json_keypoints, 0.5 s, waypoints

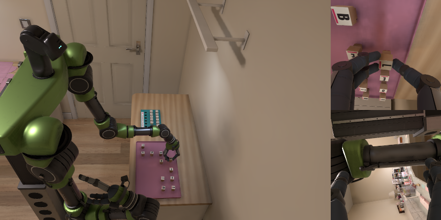R 177 -250 582, -95 29 -11, 10 -4 -99, 126, tips 0 -75 146, 12 74 147, -12 74 147. L 580 239 59, -2 -24 -97, 100 -2 -1, 17, tips 0 17 144, 12 -17 146, -12 -17 146. Base. Camera 348 -690 1410, 12 71 -69, 99 -7 10
{"right": {"points": [290.7, -285.4, 594.4, 169.2, -247.8, 654.1, 184.0, -252.9, 508.9], "thumb": [0.0, -74.8, 145.6], "index": [11.5, 73.6, 146.7], "middle": [-11.5, 73.6, 146.7]}, "left": {"points": [582.0, 267.8, 175.2, 598.3, 238.3, 58.6, 561.2, 239.1, 59.1], "thumb": [0.0, 17.1, 144.4], "index": [11.5, -17.1, 146.1], "middle": [-11.5, -17.2, 146.2]}, "base": [0.0, 0.0, 0.000]}

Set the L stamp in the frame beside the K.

{"right": {"points": [290.0, -285.6, 594.6, 168.5, -247.8, 654.2, 183.5, -253.2, 508.9]}, "left": {"points": [553.5, 370.8, 210.4, 560.2, 344.7, 92.9, 537.9, 344.7, 93.7], "thumb": [0.0, 6.9, 140.9], "index": [11.5, -8.3, 143.3], "middle": [-11.5, -8.5, 143.4]}, "base": [0.0, -0.2, 0.000]}
